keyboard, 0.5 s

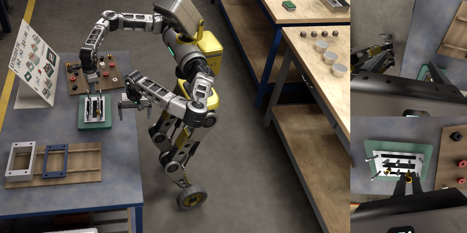R -336 1193 1355, 1 100 0, -42 0 91, 16. L -109 1140 1130, 0 100 0, -99 0 -14, 110. Base. Camera 1320, 4 71 71, 100 -6 0

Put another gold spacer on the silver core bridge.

R> a4 f17 s68 x16
